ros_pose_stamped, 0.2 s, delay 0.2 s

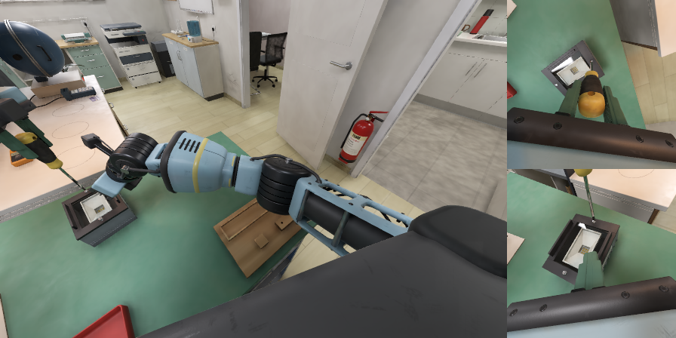R 559 271 127, 31 70 -64, 91 -41 -1, 0. L 623 372 239, -1 0 -100, 96 -28 -1, 33. Base. Head -18 47. Camera 167 -24 499, 65 -21 -73, -31 -95 0
right_pose: {position: {x: 0.5585, y: 0.2713, z: 0.1269}, orientation: {x: -0.763, y: -0.490, z: -0.353, w: 0.231}}
right_gripper: {position: 0.0000}
left_pose: {position: {x: 0.6234, y: 0.3719, z: 0.2395}, orientation: {x: -0.800, y: -0.600, z: 0.005, w: 0.001}}
left_gripper: {position: 0.0331}
base: {forward: 0.0000, left: 0.0000, turn_left: 0.000}
head: {pan: -0.312, tilt: 0.816}

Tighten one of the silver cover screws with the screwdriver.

right_pose: {position: {x: 0.5586, y: 0.2712, z: 0.1269}, orientation: {x: -0.763, y: -0.490, z: -0.353, w: 0.230}}
right_gripper: {position: 0.0004}
left_pose: {position: {x: 0.6263, y: 0.3731, z: 0.2389}, orientation: {x: -0.440, y: -0.898, z: 0.002, w: 0.005}}
left_gripper: {position: 0.0002}
head: {pan: -0.309, tilt: 0.817}
